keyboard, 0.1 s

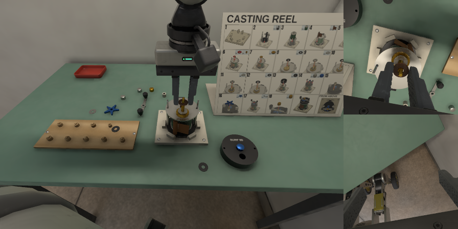R 465 128 121, 0 100 0, 93 0 -37, 110. L 27 215 265, 0 100 0, -100 0 1, 23. Base. Head 22 45. Camera 1204, 0 71 70, 100 0 0

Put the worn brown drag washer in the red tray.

L> a5 r8 w4 x10
